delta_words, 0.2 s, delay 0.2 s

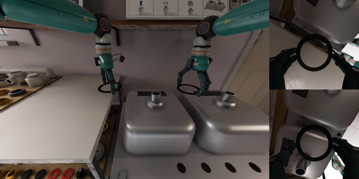R 261 205 378, 1 100 -1, 40 -2 -92, 96, tips 0 -57 145, 12 56 146, -12 56 146. L -118 197 377, -1 100 1, 47 1 -88, 94, tips 0 57 145, 12 -55 146, -12 -55 146. Base. Head 0 30. Camera 269, 0 50 87, 100 0 0

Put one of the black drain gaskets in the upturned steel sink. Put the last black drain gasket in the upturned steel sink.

R right 0 close 1t500501500i500500500m500500500 L right 0 close 1t500499500i500501500m500501500 B501440500
